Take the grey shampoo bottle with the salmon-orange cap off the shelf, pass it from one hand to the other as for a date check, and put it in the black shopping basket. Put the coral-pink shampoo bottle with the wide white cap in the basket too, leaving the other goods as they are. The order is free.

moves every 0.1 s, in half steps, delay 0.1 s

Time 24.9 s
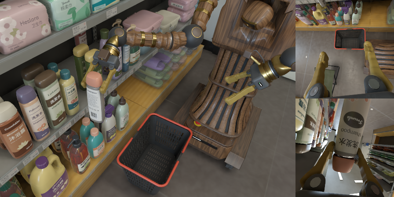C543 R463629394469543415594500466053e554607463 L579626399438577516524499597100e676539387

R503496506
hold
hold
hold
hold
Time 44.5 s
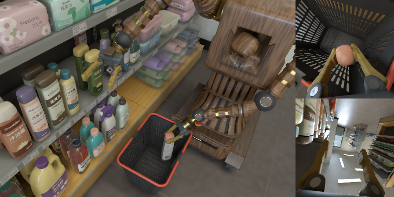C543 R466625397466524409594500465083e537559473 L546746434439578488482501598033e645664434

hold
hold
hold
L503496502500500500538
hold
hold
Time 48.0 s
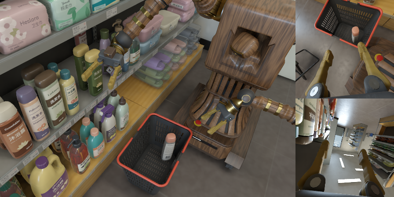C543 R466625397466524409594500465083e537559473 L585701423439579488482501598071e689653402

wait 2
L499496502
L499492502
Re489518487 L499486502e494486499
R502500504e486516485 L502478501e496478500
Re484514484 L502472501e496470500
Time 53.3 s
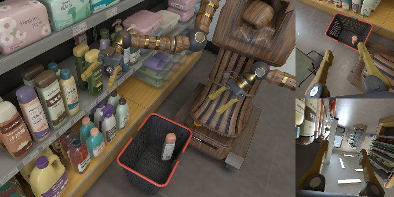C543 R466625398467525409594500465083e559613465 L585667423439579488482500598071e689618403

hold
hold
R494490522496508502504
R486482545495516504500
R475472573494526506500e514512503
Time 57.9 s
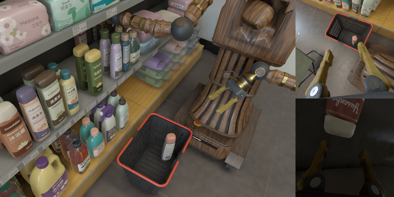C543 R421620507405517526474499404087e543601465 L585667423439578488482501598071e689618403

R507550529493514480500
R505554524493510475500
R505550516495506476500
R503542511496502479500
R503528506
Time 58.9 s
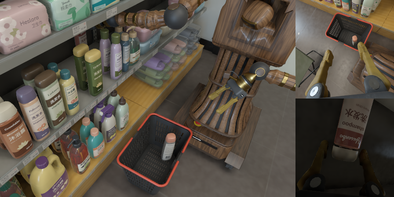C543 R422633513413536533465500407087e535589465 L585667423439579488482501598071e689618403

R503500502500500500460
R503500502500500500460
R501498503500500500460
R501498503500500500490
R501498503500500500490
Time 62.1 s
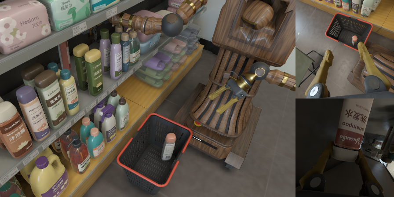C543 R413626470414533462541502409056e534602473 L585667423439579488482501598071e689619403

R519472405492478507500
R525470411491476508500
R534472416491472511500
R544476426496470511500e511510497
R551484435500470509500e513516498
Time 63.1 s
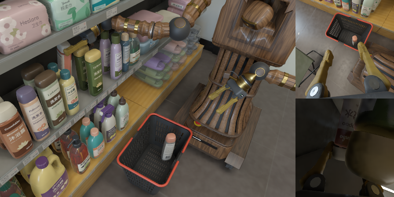C543 R427621437431525432571504429056e542603468 L585667423439579488482501598071e689619403

R558498462502480501500
R561498466500482500500
R564498465498482499500e524508490
R565496466497482498500e526510491
R564496468497482498500e525510493
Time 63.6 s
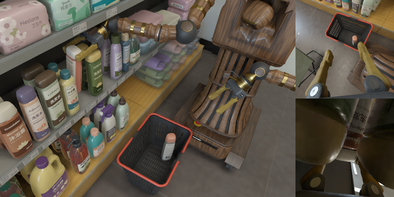C543 R438621430439526425579506438056e548604464 L585667423439579488482501598071e689618403

R564498468497482498500e526506491
R563498469498482496500e524504490
R564500468498482495500e523504492
R564502468500480496500
R566506464503480495500
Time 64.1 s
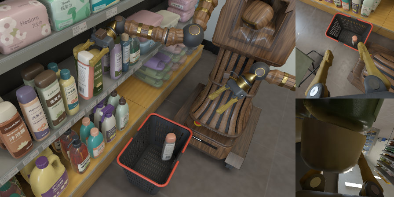C543 R452621422451526417586503450056e555606462 L585667423439579488482500598071e689619403

R565512459504476493500
R561522449508476491500
R552530440512474491500e492500502
R543526423513476494500e485496503
R531518412512478495500
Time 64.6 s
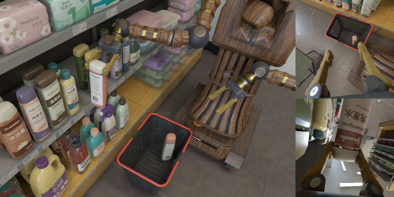C543 R463624414464530412593500462056e559606460 L585667423439579488482501598071e689618403

R523506414508484498500
R520498428504490500500
R515496453503494502500
hold
hold
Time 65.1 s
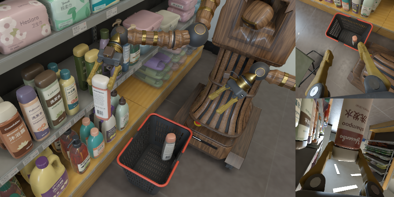C543 R469628397476537410597500474056e558603459 L585667423439579488482501598071e689618403

hold
hold
hold
Re482478495
Re482454483
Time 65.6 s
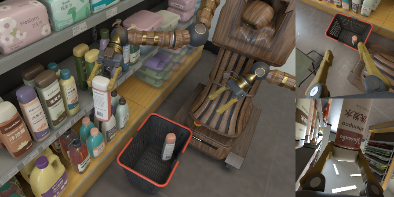C543 R469628396477538410597501475056e558603459 L585667423439579488482501598071e689618403

R502494504e480432475
Re475422475
Re472420480
R504494500501500498500e467420486
Re463422493
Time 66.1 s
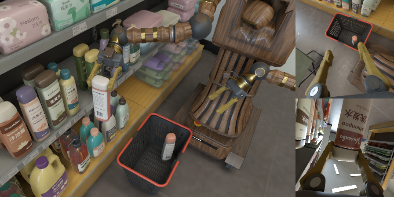C543 R469628396476537410597501475056e557590453 L585667423439579488482501598071e689618403

Re457422499
R503496502e450426506
Re446428513
Re445432520
R505494503e441436524
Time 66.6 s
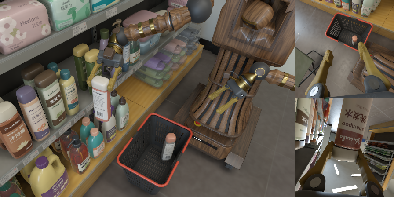C543 R469628396476538410597500474056e551573452 L585667423439579488482500598071e689619403

Re437440533
Re434448539
Re433454545
Re430464550
Re427472555
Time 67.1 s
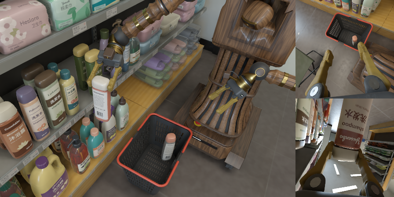C543 R469628396476538411597500474056e541557457 L585667423439579488482500598071e689619403

Re430480559
R506494501e427490564
Re439502555
hold
hold
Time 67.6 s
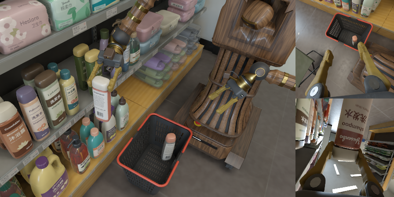C543 R469628396476538411597500474056e527548469 L585667423439578488482500598071e689618403

R505494503
hold
hold
hold
R520512505497500501500
R537530507
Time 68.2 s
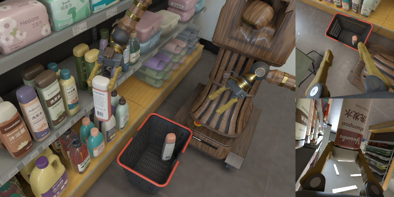C543 R469628396476538410597500475056e525547472 L585667423439579488482500598071e689618403

R563556510
R581572516497502501500
R593584518498504499500
R601588520498504499500
R603588521500506500500
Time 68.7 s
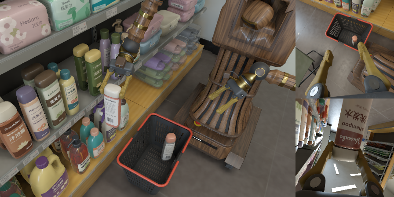C543 R478637397475536410596500474056e528552468 L585667423439579488482501598071e689618403

R607588522500506500500
R609586523501508498500
R610584521501508498500
R609578523504510498500
R604574524508510498500
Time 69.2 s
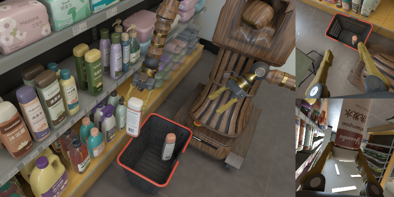C543 R501657401471536411595500469056e534563461 L585667423439579488482501598071e689618403

R587562524509508496500
R568548522510504494500
R539528515
R522514510505500498500
R509502505
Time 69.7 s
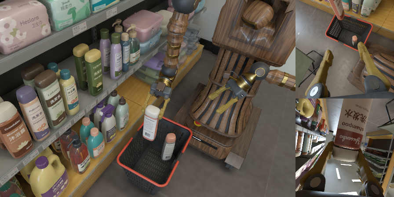C543 R517669405467541415593499464056e540570457 L585667423439579488482501598071e689618403

hold
hold
hold
hold
hold
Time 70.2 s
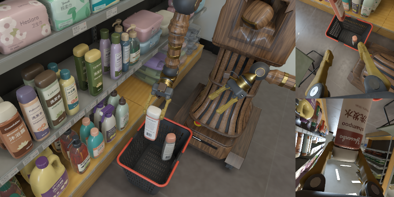C543 R518670406467543416593500464056e541571457 L585667423439579488482500598071e689618403

R502504501e505520498 L501506503e493504496
R502516501e505532498 L501518503e493516496
R502532501e504548498 L501534503e493532496
R501548503e502562501 L501550503e493544496
R501560503e501576503 L501564503e494554499
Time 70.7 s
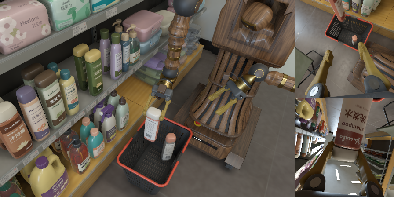C543 R518673405467542416593500464056e541573457 L585669423439579488482500598071e689621403

R501564503e501580503 L502566501e494556499
R501558503e501574503 L503562502e494556499
R501554503500502500500e502570501 L503556502e495554497
R502554504e502570501 L501556503e494554499
R503550502e502566501 L501552503e494552499
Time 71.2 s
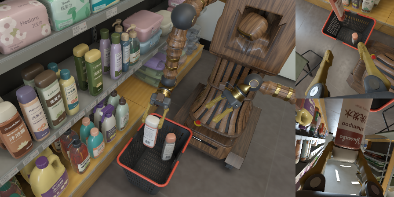C543 R518686405467542416593500464056e541586457 L585682423439579488482501598071e689632403

R503548502e499564502 L501550503e492550498
R502548501e499564502 L501550503e495550497
R501550503e499564502 L502552501e495552497
R501552503e502568501 L502554501e495554497
R501550503e502566501 L502552501e495554497
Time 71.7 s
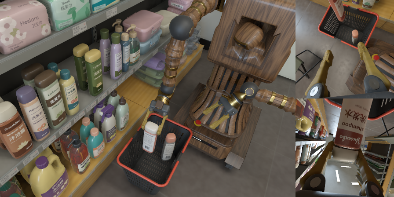C543 R518697405467542416593500463056e541597457 L585693423439579488482501598071e689643403

R502542501e500558500 L501544503e493552496
R502528501e500544500 L501532503e494540494
hold
hold
hold
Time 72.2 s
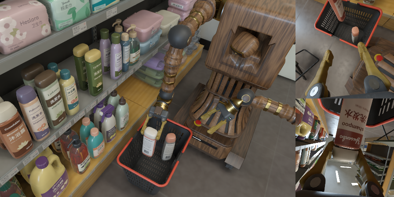C543 R518705406467543416593500463056e541605457 L585701423439579488482500598071e689653403

hold
R496520502
R492544502500498500500
R488578505
R488602505
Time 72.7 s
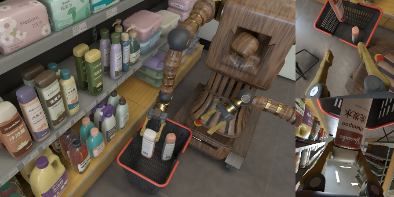C543 R517709405467542416593500464056e541608457 L585702423439579488482501598071e689653403

R491620504
R495628504
R503626502
R511622504
R516602504
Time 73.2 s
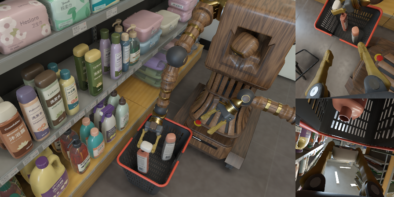C543 R516734405468542415593500464056e543633463 L585702423439579488482501598071e689653403

R518578508500502500500
R514546508
hold
hold
hold
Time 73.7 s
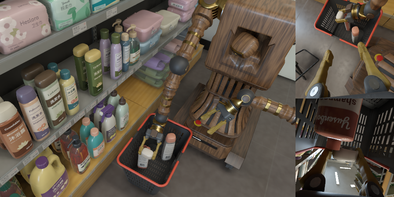C543 R518747405467542415593500464056e550651472 L585702423439579488482501598071e689653403

hold
hold
hold
hold
hold
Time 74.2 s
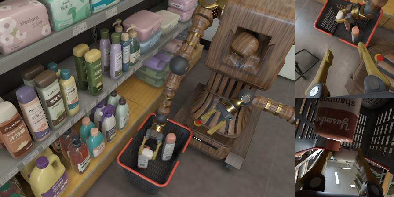C543 R518747406467542416593500464056e550651473 L585702423439579488482501598071e689653403

hold
R502494501
hold
hold
hold
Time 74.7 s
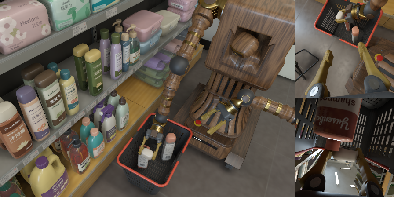C543 R518747405467542416593500464056e550651473 L585702423439579488482501598071e689653403

hold
hold
hold
hold
hold
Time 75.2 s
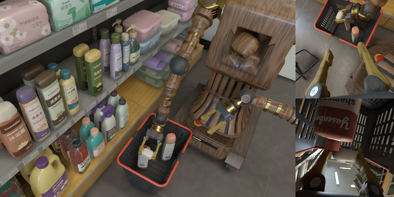C543 R518747405467542416593500464056e550651473 L585702423439579488482501598071e689653403

R501486503
R500476504
R499474511500504500500
R496478519498508499500
R495488525497512501500
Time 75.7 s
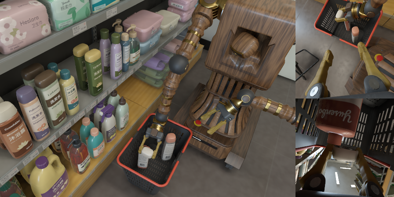C543 R518745406466542416593500463056e549648471 L585702423439579488482501598071e689653403

R493492528497512501500
R492496530497512501500
R492498530497512501500
R492498530497514501500
R492498530497514501500
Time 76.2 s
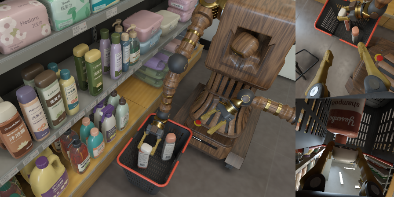C543 R516744411460541418590499456056e547647470 L585702423439579488482501598071e689653403

R492498530497512501500
R493498528497512501500
R495498520499508502500
hold
hold
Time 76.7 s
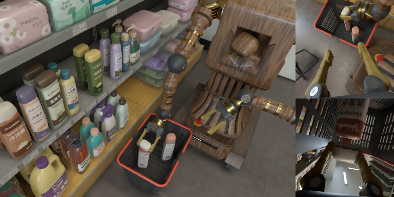C543 R515744416452539421585499448056e547647471 L585702423439579488482501598071e689653403

hold
hold
R501500503
R499502502
R499504502
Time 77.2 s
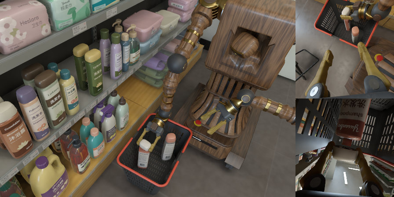C543 R514744417452539421585500448056e547647471 L585702423439579488482501598071e689653403

R499504502
hold
hold
hold
hold
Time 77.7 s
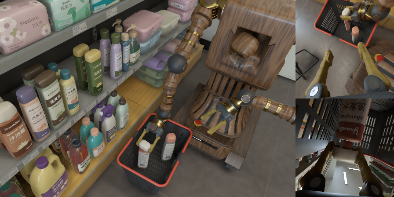C543 R514745417452539421585500448056e547649472 L585702423439579488482501598071e689653403

hold
R502498501
R502500501
hold
R501500503
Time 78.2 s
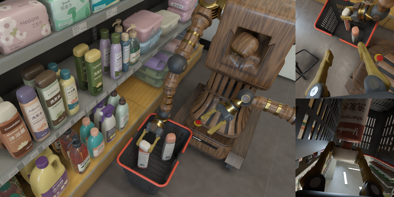C543 R514746417452539421585500448056e547649472 L585702423439579488482501598071e689653403

R499500502
R499502502
hold
R502500501
R502500501
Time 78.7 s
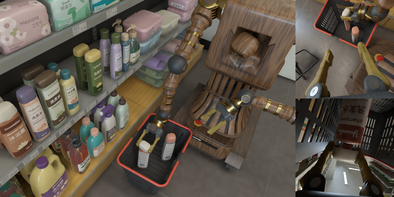C543 R514747417452539421585500448056e548650473 L585702423439579488482501598071e689653403

R502500501
R501500503
R502502504
hold
R502500501
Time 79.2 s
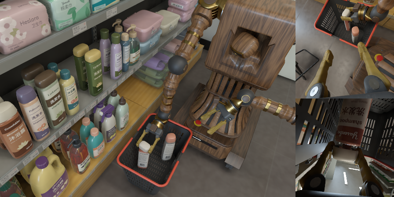C543 R514748417452539421585500448056e548651474 L585702423439579488482501598071e689653403

R502500501
R502500501
R501500503
R501500503
hold
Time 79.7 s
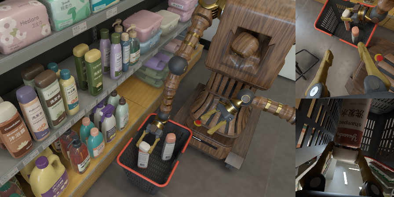C543 R514749417452539421585500448056e549652474 L585702423439579488482501598071e689653403

hold
hold
R502496501500500500516
hold
hold
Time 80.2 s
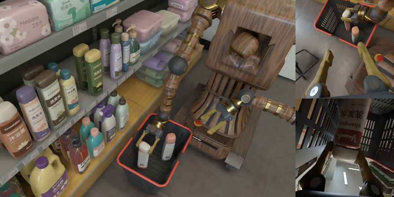C543 R514749417452539421585500448066e549653475 L585702423439579488482501598071e689653403

hold
hold
hold
hold
R501494503504502498500
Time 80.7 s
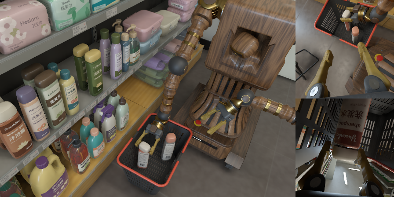C543 R514749416452539421585500448072e549653475 L585702423439579488482501598071e689653403

R501494503508504493500
R501494503512506491500
R501496503515506490500
R501496503518506489500
R502496501518506489500
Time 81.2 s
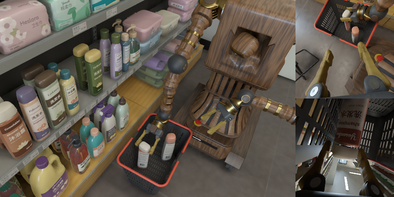C543 R514749417452547426584499445072e548649472 L585702423439579488482501598071e689653403

R502494501518504489500
R503496502518504489500
R503496502518504489500
R502496504516504488500
R502498504516502488500
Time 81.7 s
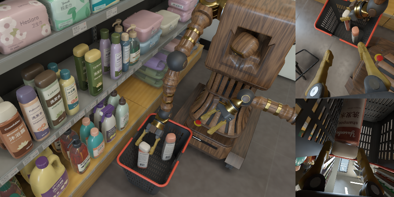C543 R514749417453559434582500442072e545642468 L585702423439579488482501598071e689653403

R501498503516502488500
R501498503516502488500
R502498504517502487500
R502498504517502487500
R502498504517500487500
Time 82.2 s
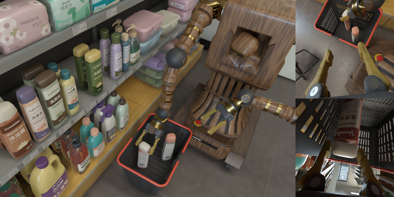C543 R514749417458570442581499441072e544636465 L585702423439579488482501598071e689653403

R502498504518500489500
R501496503518500489500
R502498504518500489500
R502496504517502487500
R502498505517502487500
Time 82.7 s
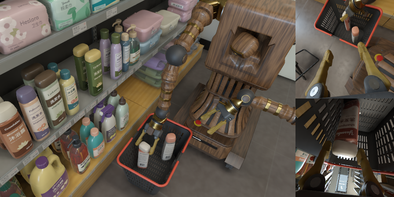C543 R515749417464579451581500441072e543631463 L585702423439579488482501598071e689653403

R502498505517502487500
R500498504516500488500
R502496505516500488500
R502496505516502488500
R502496505516502488500
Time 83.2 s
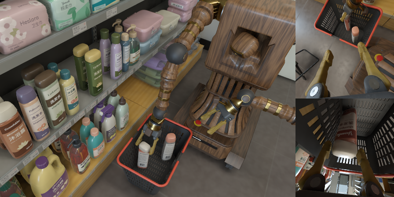C543 R515749418471587461580500440072e542628462 L585702423439579488482501598071e689653403

R502496505517502487500
R502496505519500488500
R502496505519500488500
R503496506516502488500
R502496508516502488500
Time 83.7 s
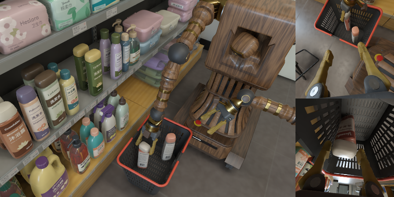C543 R515749418478593471580500440072e544627460 L585702423439579488482501598071e689653403

R502496508515502490500
hold
hold
hold
hold
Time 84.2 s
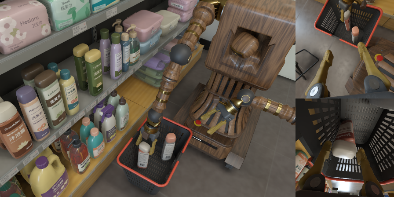C543 R516749419484597480579500439072e546628459 L585702423439579488482501598071e689653403

hold
R501496503500500500460
R501496503500500500460
R501496503500500500460
R500496504500500500460
